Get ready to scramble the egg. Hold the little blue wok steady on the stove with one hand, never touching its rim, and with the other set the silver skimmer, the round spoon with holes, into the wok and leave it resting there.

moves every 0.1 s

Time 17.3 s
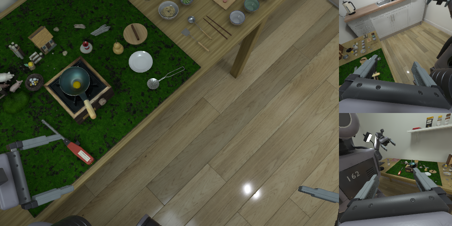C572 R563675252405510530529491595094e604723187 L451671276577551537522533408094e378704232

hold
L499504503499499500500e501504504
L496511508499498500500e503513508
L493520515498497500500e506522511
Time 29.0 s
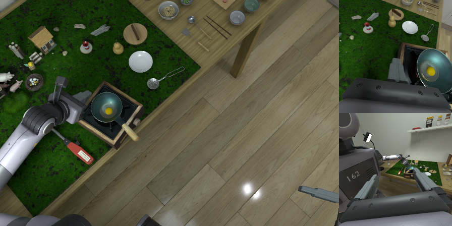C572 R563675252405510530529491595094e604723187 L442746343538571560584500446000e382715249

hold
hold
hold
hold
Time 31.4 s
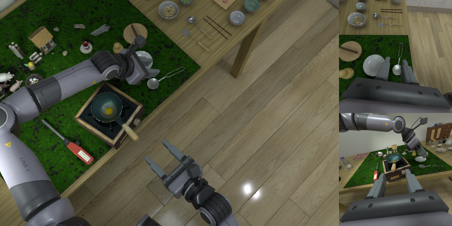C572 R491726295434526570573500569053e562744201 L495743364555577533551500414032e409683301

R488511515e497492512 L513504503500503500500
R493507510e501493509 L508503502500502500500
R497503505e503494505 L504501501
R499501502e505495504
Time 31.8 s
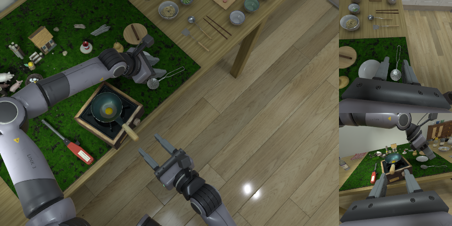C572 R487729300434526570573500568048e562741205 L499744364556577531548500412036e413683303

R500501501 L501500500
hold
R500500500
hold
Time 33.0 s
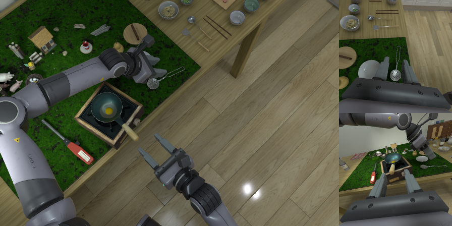C572 R487730300434526571573500568048e563741206 L499744364556576531548500412036e413683303

hold
hold
hold
hold
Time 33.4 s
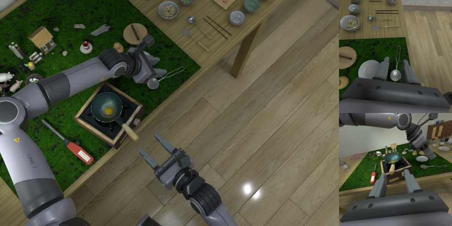C572 R487730300434526570573500568048e563741206 L499744364556576531548500412036e413683303

hold
hold
hold
hold
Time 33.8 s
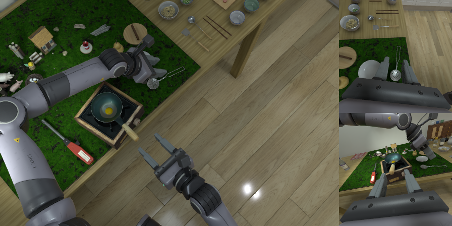C572 R487730300434526571573500568048e563741206 L499744364556576531548500412036e413683303

hold
hold
hold
hold
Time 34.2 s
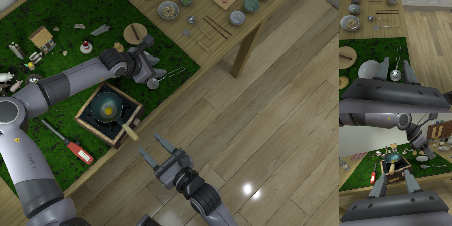C572 R487730300434526571573500568048e563741206 L499744364556576531548500412036e413683303

hold
hold
hold
hold
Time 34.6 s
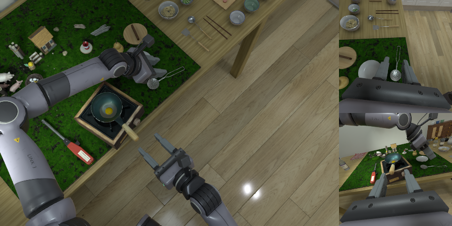C572 R487730300434526571573500568048e563741206 L499744364556576531548500412036e413683303

hold
hold
hold
hold
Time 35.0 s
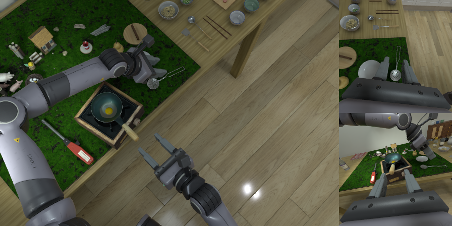C572 R487730300434526571573500568048e563741206 L499744364556576531548500412036e413683303

hold
hold
hold
hold
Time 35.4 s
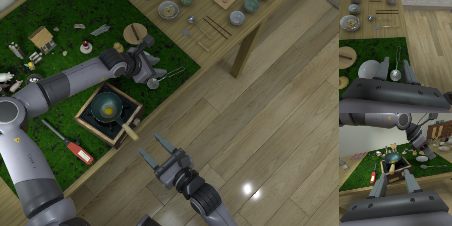C572 R487730300434526571573500568048e563741206 L499744364556576531548500412036e413683303

hold
hold
hold
hold
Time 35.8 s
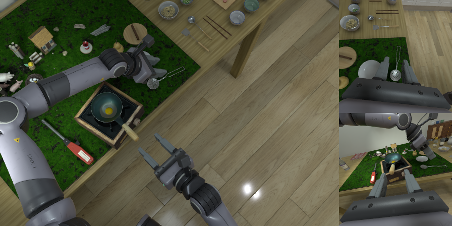C572 R487730300434526571573500568048e563741206 L499744364556576531548500412036e413683303

hold
hold
hold
hold
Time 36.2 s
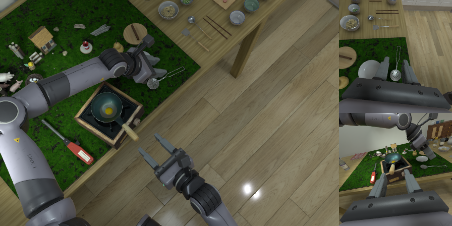C572 R487730300434526571573500568048e563741206 L499744364556576531548500412036e413683303

hold
hold
hold
hold
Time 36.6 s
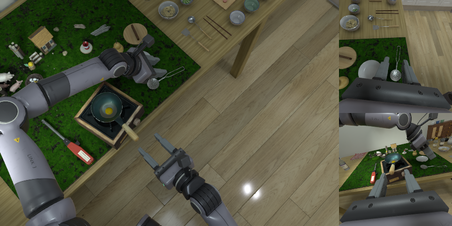C572 R487730300434526571573500568048e563741206 L499744364556576531548500412036e413683303

hold
hold
hold
hold
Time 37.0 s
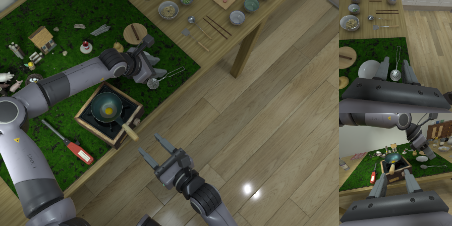C572 R487730300434526571573500568048e563741206 L499744364556576531548500412036e413683303

hold
hold
hold
hold
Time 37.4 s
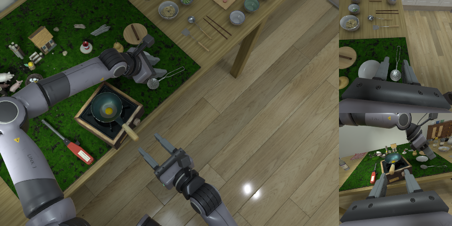C572 R487730300434526571573500568048e563741206 L499744364556576531548500412036e413683303

hold
hold
hold
hold
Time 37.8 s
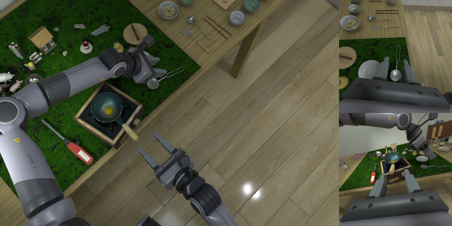C572 R487730300434526571573500568048e563741206 L499744364556576531548500412036e413683303

hold
hold
hold
hold
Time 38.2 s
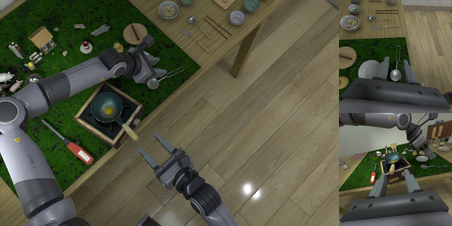C572 R487730300434526571573500568048e563741206 L499744364556576531548500412036e413683303

hold
hold
hold
hold
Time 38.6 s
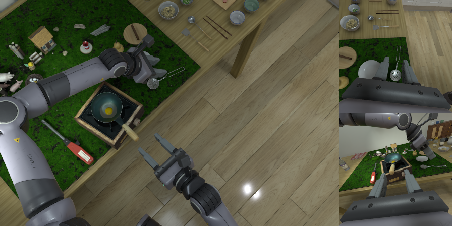C572 R487730300434526571573500568048e563741206 L499744364556576531548500412036e413683303

hold
Re504497502
Re510493504
Re513490505
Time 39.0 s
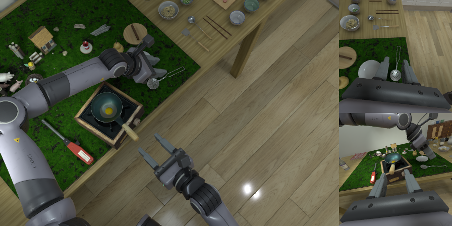C572 R487730300434526571573500568048e565739206 L499744364556576531548500412036e413683303

R497501501500500500497e508492505 L502502501
R492504502500501500500e496499503 L508507502
R491505503500502500500e493500502 L509508503
R495503502e504493505 L505505502
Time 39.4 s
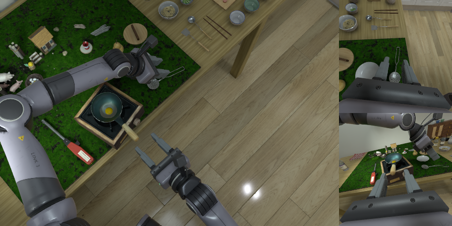C572 R485731301435526571574500568047e565738208 L501746365556577531548500412036e416683305

Re514486508
Re516483509 L500500500
R498501501500501500496e510485508 L503502501
R492505505 L512509504
